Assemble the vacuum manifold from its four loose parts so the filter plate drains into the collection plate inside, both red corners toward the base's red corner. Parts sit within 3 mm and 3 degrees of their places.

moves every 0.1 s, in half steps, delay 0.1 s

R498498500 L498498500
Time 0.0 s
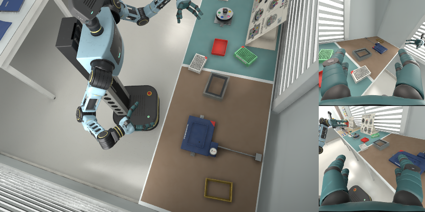C567 R451743334572530562559521422112t519434631i519566631m481566631r481434631e363763345 L517732476533517407411472463112t519566631i519434631m481434631r481566631e437767520

B501499497
B504498488
R498500500 B508496475
B512493463
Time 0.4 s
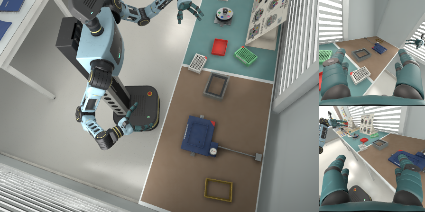C567 R450742332574530560557520420112t519434631i519566631m481566631r481434631e363763345 L518731472531517406410472466112t519566631i519434631m481434631r481566631e439767519

B516491452
B519489443
L500500498 B521487435
B523486428
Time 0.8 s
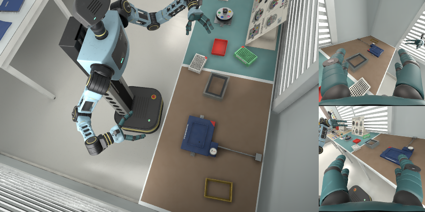C567 R441742319582531548544521413112t519434631i519566631m481566631r481434631e357763345 L530732447516517403406472480112t519566631i519434631m481434631r481566631e456767507

B524485424
B525485423
B524485423
B524485425
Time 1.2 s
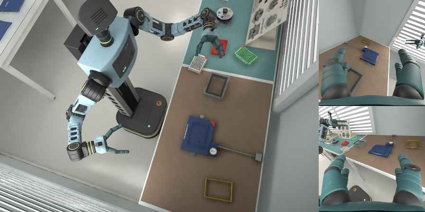C567 R424743302591531529523521405112t519434631i519566631m481566631r481434631e348763347 L540732407494517402404472501112t519566631i519434631m481434631r481566631e481767482

B523486429
B521488436
B518489444
B515491454
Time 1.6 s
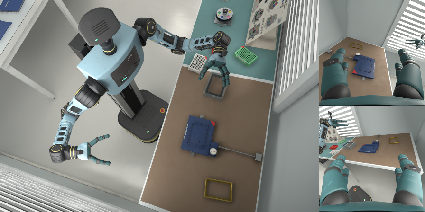C567 R405743290595531509503521402112t519434631i519566631m481566631r481434631e340763350 L540732369474517405406472521112t519566631i519434631m481434631r481566631e499767454

B511493465
B507496477
B503498489
hold
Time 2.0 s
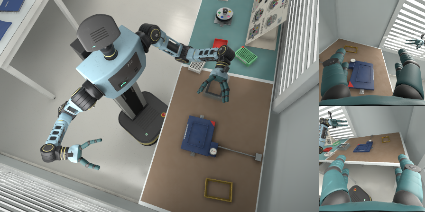C567 R396743286595530500494521402112t519434631i519566631m481566631r481434631e336763353 L538732352465517408409472530112t519566631i519434631m481434631r481566631e505767439

hold
hold
hold
hold
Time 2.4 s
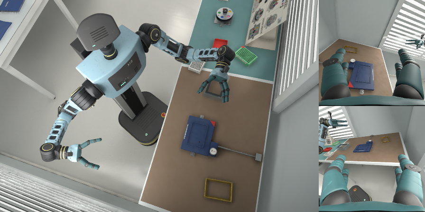C567 R396742287595531500494521402112t519434631i519566631m481566631r481434631e336763353 L538732352465517408409472530112t519566631i519434631m481434631r481566631e506767438

hold
hold
L501500508500498500500t500497500i500504500m500504500r500496500
L508504515502496500500t500495500i500505500m500505500r500495500
L517510530504492499500t500495500i500505500m500505500r500495500
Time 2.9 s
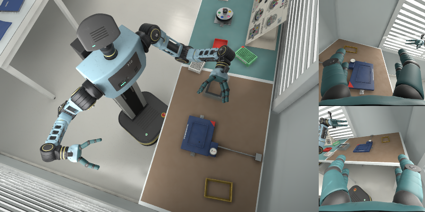C567 R396743287595531500494521402112t519434631i519566631m481566631r481434631e336763353 L538732352465517408409472530112t519565631i519435631m481435631r481565631e506767438

L527516542506488499500
L540524561510484498500t500494501i500510502m500510502r500490502
L550530575512480500500t500499500i500501500m500501500r500499500
L560536588514476500500t500493501i500510502m500510502r500490502e490500552
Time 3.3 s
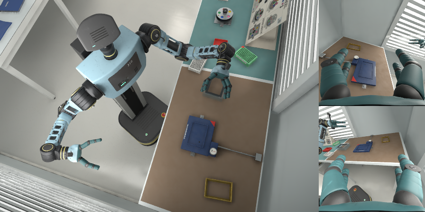C567 R396743286595530500494521402112t519434631i519566631m481566631r481434631e336763353 L542734358471520407407471523102t519560631i519441632m481441632r481559632e505767443

L568538597516472499500t500501499i500498499m500498499r500502499e488498554
L571540602518470497500e488496554
L573542604520470497500e488492554
L573542606520470497500e490490552
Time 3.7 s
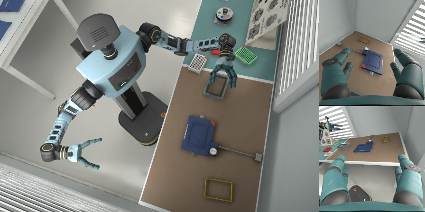C567 R396743287595530500494521402112t519434631i519566631m481566631r481434631e336763353 L554741374485528405405470506097t519557631i519444632m481444632r481556632e503767452

L573542604520470497500e491486548
L573542604519472495500e495486545
L573542604521472495500e496484541
L573544604521472495500
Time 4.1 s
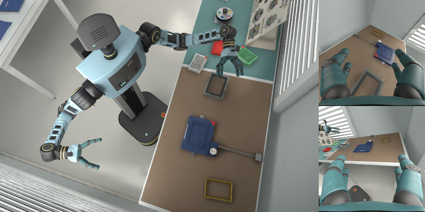C567 R396742287595530500494521402112t519434631i519566631m481566631r481434631e336763353 L566748391501538408405472487100t519559631i519442631m481442631r481558631e502765460

L573542604521470495500
L573544604521470495500
L573542604523470494500
L575542604523472494500e508478523
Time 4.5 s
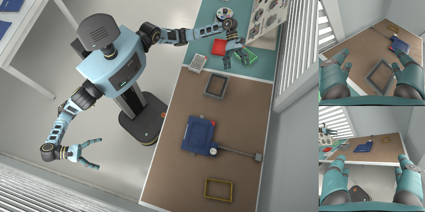C567 R396742287595530500494521402112t519434631i519566631m481566631r481434631e336763353 L579756409517548414408477469101t519559631i519442631m481442631r481558631e501762466

L575544602523472492500
L575544602523472492500
L573544602523472492500
L570542596523474492500
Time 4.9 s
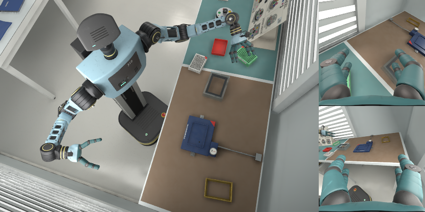C567 R396742287595530500494521402112t519434631i519566631m481566631r481434631e336763353 L592763426531557424413485453101t519559631i519442631m481442631r481558631e503758470

L565542589521476493500
L555544576519480493500
L544550562517482495500e512490496
L532556546514486496500
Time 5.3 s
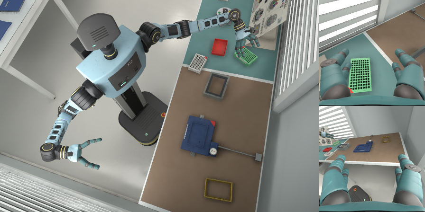C567 R396742287595530500494521402112t519434631i519566631m481566631r481434631e336763353 L603771441543564436420495441101t519559631i519442631m481442631r481558631e506753473

L521562529
L511560517506494497500
L505552507
L500538502
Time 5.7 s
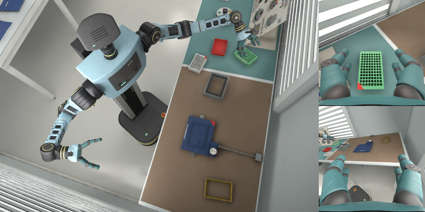C567 R396742287595531500494521402112t519434631i519566631m481566631r481434631e336763353 L608781448547567442423499436101t519559631i519442631m481442631r481558631e507753471

L498524500
L498512498
hold
hold
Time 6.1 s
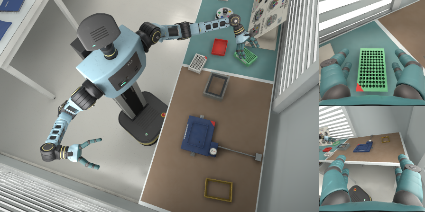C567 R396742287595531500494521402112t519434631i519566631m481566631r481434631e336763353 L608786448548567443424500435101t519559631i519442631m481442631r481558631e506754470

L498500500
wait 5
L498496500
hold
hold
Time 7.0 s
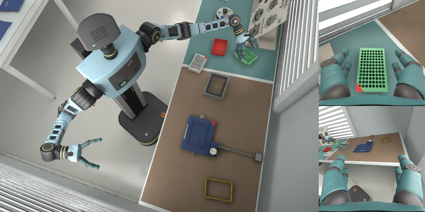C567 R396742287595531500494521402112t519434631i519566631m481566631r481434631e336763353 L608786448548567443424500435101t519559631i519442631m481442631r481558631e506755470

L498498498
hold
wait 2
L498508500t500496501i500503501m500503501r500497501
L498518500t500490502i500513502m500513502r500487502
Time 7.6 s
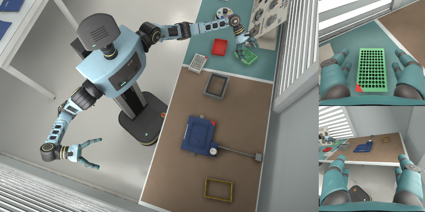C567 R396742287595531500494521402112t519434631i519566631m481566631r481434631e336763353 L608786448548567444424500435101t519559631i519442631m481442631r481558631e506755470

L498532498t500496501i500505501m500505501r500495501
L498538498t500491501i500514501m500514501r500486501
L498534500t500503499i500496499m500496499r500504499
L498526500500500502500t500504499
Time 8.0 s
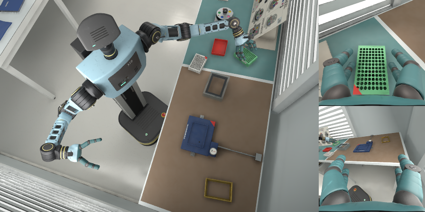C567 R396742287595531500494521402112t519434631i519566631m481566631r481434631e336763353 L608791448548567443424500435081t519550632i519452633m481452633r481548633e506755470

L498516500i500492498m500492498r500508498
hold
Lm500498499
hold
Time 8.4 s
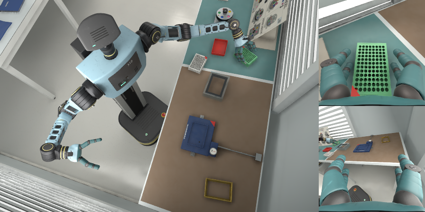C567 R396742287595531500494521402112t519434631i519566631m481566631r481434631e336763353 L608794448548567443424500435094t519555631i519445631m481445631r481555631e506756469

hold
Lt500489500i500512500m500512500r500488500
hold
Lt500489500i500512500m500512500r500488500
Lt500498500i500501500m500501500r500499500
L498496500t500497500i500507501m500509501r500491501
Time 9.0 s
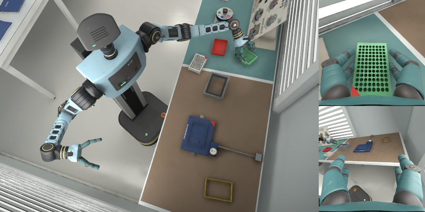C567 R396742287595531500494521402112t519434631i519566631m481566631r481434631e336763353 L608794448548567443424500435073t519545631i519455631m481453631r481547631e506756469

Lt500489499i500519499m500523499r500477499
Lt500480498i500533495m500536495r500464495
Lt500481498i500530494m500538494r500462494
Lt500492499i500515496m500533495r500467495
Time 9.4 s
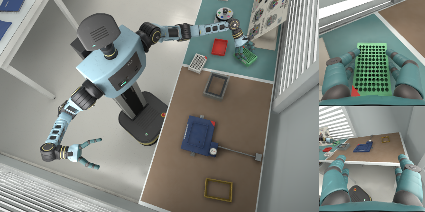C567 R396742287595531500494521402112t519434631i519566631m481566631r481434631e336763353 L608794448548567443424500435046t519534631i519472631m481454631r481546631e506756469

Lt500511501i500480502m500509499r500491499
Li500475504m500511499r500489499
Lm500513499r500487499
Lm500515500r500485500
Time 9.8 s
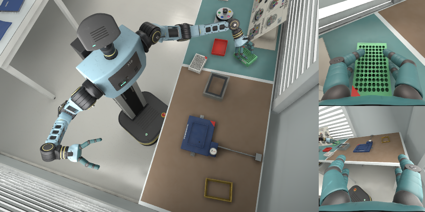C567 R396742287595531500494521402112t519434631i519566631m481566631r481434631e336763353 L608794448548567443424500435046t519534631i519472630m481454631r481546631e506756469

Lm500516499r500484499
L498494500m500518499r500482499
L498488500m500520499r500480499
L498474500m500521499r500479499
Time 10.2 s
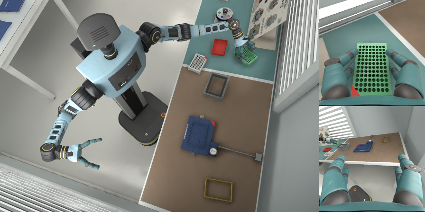C567 R396742287595531500494521402112t519434631i519566631m481566631r481434631e336763353 L608794448548567443424500435059t519537631i519463631m481454631r481546631e506756469

L498456500m500523498r500477498e501496504
L498442500m500524498r500476498
L498434498m500526498r500474498
L498438500m500527497r500473497
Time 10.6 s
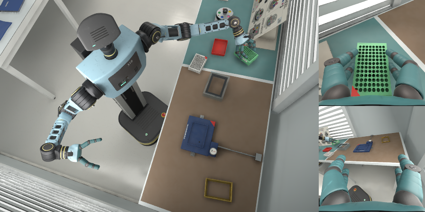C567 R396742287595531500494521402112t519434631i519566631m481566631r481434631e336763353 L608788448548567443424500435059t519538631i519462631m481454631r481546631e506755470

L498452500m500529497r500471497
L498470500m500530497r500470497
L500484500m500532496r500469496
Lm500533496r500467496
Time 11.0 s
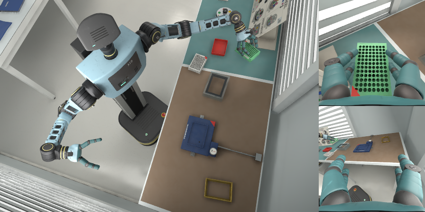C567 R396742287595531500494521402112t519434631i519566631m481566631r481434631e336763353 L608780448548567444424500435059t519538631i519462631m481454631r481546631e506753472

Lm500534495r500466495
Lm500536495r500464495
Lm500537494r500463494
L496498499m500538493r500462493
L493498493500502498500m500540493r500460493
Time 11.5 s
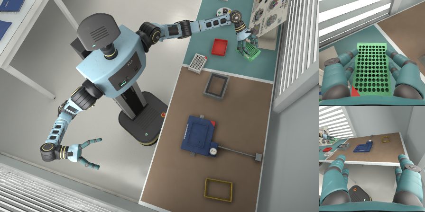C567 R396742287595531500494521402112t519434631i519566631m481566631r481434631e336763353 L608779448548567443424500435059t519538631i519462631m481454631r481546631e507753472

L488498486500504500500m500541492r500459492
L479498471500508500500m500542491r500458491
L467498455500510500500m500543491r500457491
L453498435500514500500m500545490r500455490e475530496
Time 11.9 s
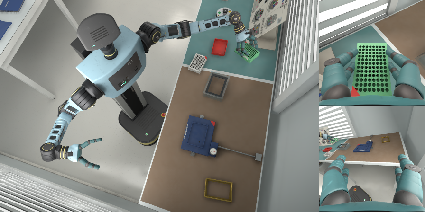C567 R396742287595531500494521402112t519434631i519566631m481566631r481434631e336763353 L606779445546567442422500437059t519538631i519462631m481455631r481545631e506754472

L442498418500518500500m500546489r500454489e470534493
L432498401500522500500m500547489r500453489e470534491
L424498393500526500500m500548488r500452488e470532491
L421498387498528500500e474530488
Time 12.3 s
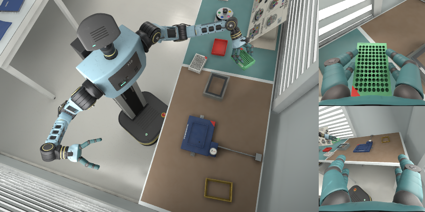C567 R396742287595531500494521402112t519434631i519566631m481566631r481434631e336763353 L597779431541567438416500445059t519538631i519462631m481455631r481545631e501759471

L419498385498528500500e477526485
L419498385498528500500e481522485
L419498383498528502500e487520482
L419498383498528502500e491518481
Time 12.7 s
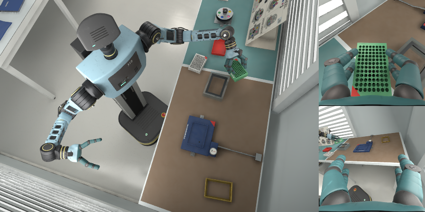C567 R396742287595531500494521402112t519434631i519566631m481566631r481434631e336763353 L584779412531567433409501459059t519538631i519462631m481455631r481545631e497763469

L421498383500526502500e496516476
L421500385500526500500e500514474
L421498385500528500500e504514471
L421498385498528500500e507514467
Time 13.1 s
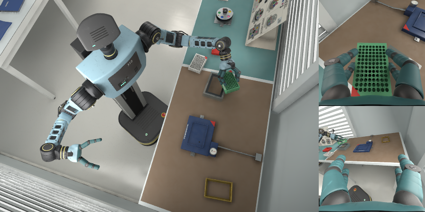C567 R396742287595531500494521402112t519434631i519566631m481566631r481434631e336763353 L570779392520568429404500472059t519538631i519462631m481455631r481545631e495766466

L419498385498528500500e510512462
L419498385498526500500e511512456
L419498385500526500500e512510449
L421498385500526500500e515510443
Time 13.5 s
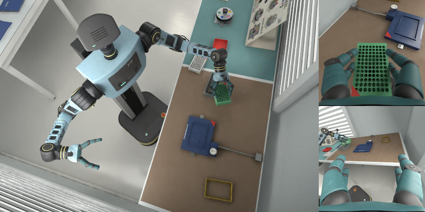C567 R396742287595531500494521402112t519434631i519566631m481566631r481434631e336763353 L557779372509568427401500487059t519538631i519462631m481455631r481545631e497768460

L421498385500528500500e516508437
L421498385498528500500e516506433
L421498385498526500500e513504427
L421498385498526500500e510502421
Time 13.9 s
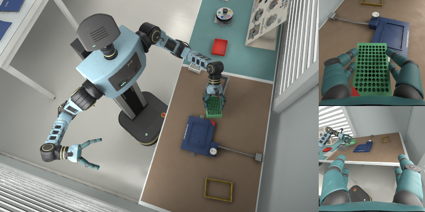C567 R396743287595531500494521402112t519434631i519566631m481566631r481434631e336763353 L544779353498568427400500503059t519538631i519462631m481455631r481545631e499770449

L421498385500526500500e509500416
L422498389500526500500e507496414
L424500393500524500500e503494417
L432504405500522500500e500492425
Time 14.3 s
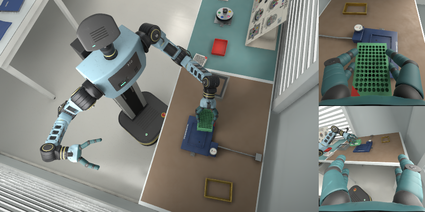C567 R396743286595531500494521402112t519434631i519566631m481566631r481434631e336763353 L531779333487568428402500518059t519538631i519462631m481455631r481545631e501770436

L443512420500518500500e496494436
L456522440498514500500e493496453
L469528456498510498500e491500467
L482528477e491502481
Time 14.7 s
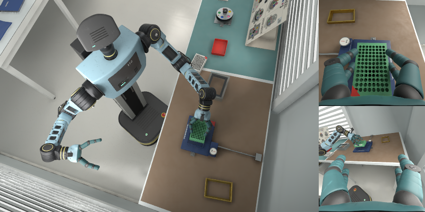C567 R396743286595531500494521402112t519434631i519566631m481566631r481434631e336763353 L521782320479568429404499527059t519538631i519462631m481455631r481545631e501769425

L492522489500504498500
L498512498500502500500
hold
hold
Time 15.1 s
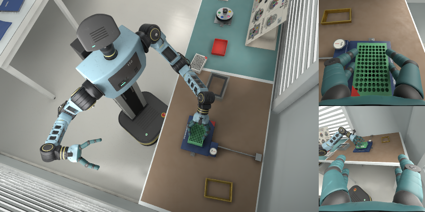C567 R396743286595530500494521402112t519434631i519566631m481566631r481434631e336763353 L520785317478568430405500530059t519538631i519462631m481455631r481545631e499769422

L498500502
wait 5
L501498504
L503498506
hold
hold
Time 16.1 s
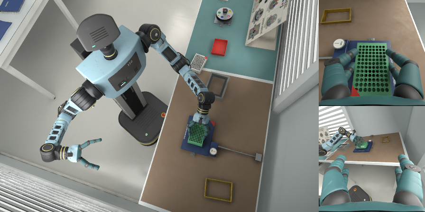C567 R396743286595530500494521402112t519434631i519566631m481566631r481434631e336763353 L520786318478568430405500530059t519538631i519462631m481455631r481545631e499769422

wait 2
L501502504
L501506504
L503512504
L503514504
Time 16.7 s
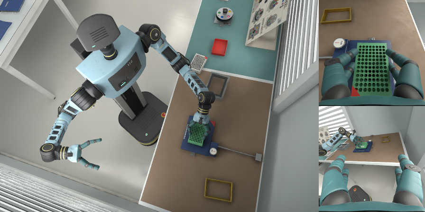C567 R396743286595530500494521402112t519434631i519566631m481566631r481434631e336763353 L520786318478568430405500530059t519538631i519462631m481455631r481545631e499769423

L503516504
L501516504
L501514504
L501510504
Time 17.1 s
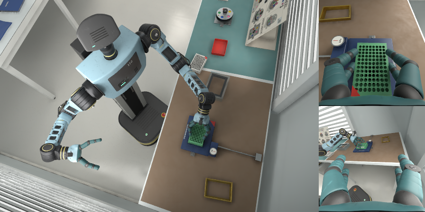C567 R396743286595530500494521402112t519434631i519566631m481566631r481434631e336763353 L520789318478568430405500530059t519538631i519462631m481455631r481545631e499770423

hold
hold
Lt500501500m500507500r500493500
Lt500509501i500491501m500498501r500502501
Lt500526499i500471498m500479498r500521498
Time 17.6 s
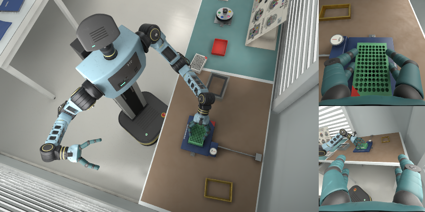C567 R396743286595530500494521402112t519434631i519566631m481566631r481434631e336763353 L521790318478568430404500530059t519538631i519462631m481454631r481546631e499770423

Lt500542491i500454489m500462489r500538489
Lt500544482i500454482m500458483r500542483
Lt500530484i500468483m500470484
L498498502t500516488i500483487m500483488r500517488
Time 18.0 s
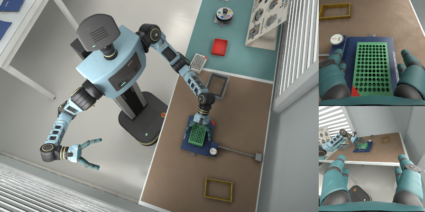C567 R396743286595531500494521402112t519434631i519566631m481566631r481434631e336763353 L521790318478568430405500530112t519578624i519423625m481423624r481578624e499770423

Lt500507495i500492494
hold
hold
L500490502
